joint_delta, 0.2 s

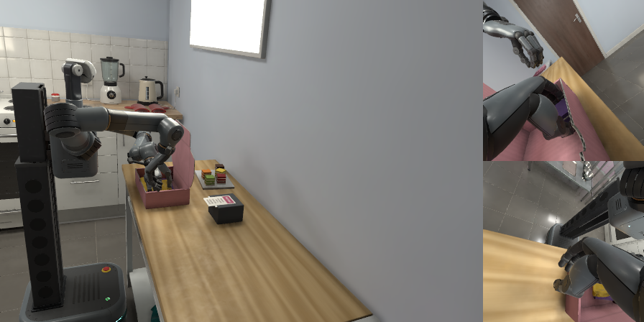R joints 48 127 -39 131 138 -87 -131, 359 -378 945, 37 -7 -93, -83 42 -36, 26, tips 17 25 123, 25 68 124, 6 68 124, -15 69 121. L joints 68 31 -81 123 46 -37 28, 337 -220 832, 1 -30 -96, -2 96 -30, 38, tips 17 -17 124, 26 -72 124, 6 -71 125, -13 -41 61. Torso joints 519. Base. Camera 137 -1598 1478, 38 87 -32, 92 -37 9

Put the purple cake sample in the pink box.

R500500500500500500500499t500500500i500500500m500499500r500500500 L500500500500500500500502t500501500i500498500m500498500r500500500 B500500500
